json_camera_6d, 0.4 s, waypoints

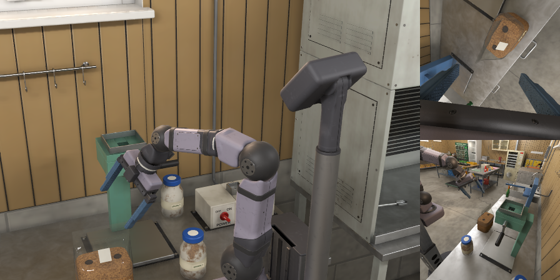R -264 187 1608, -53 70 48, 57 71 -41, 128. Camera 1185, 1 -92 -40
{"arm": {"position": [-0.264, 0.187, 1.608], "rotation": [0.626, -0.053, 0.778, 0.568, 0.714, -0.409], "gripper": 0.128}}

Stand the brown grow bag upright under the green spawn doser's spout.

{"arm": {"position": [-0.264, 0.195, 1.624], "rotation": [0.799, 0.494, 0.343, 0.037, 0.529, -0.848], "gripper": 0.128}}
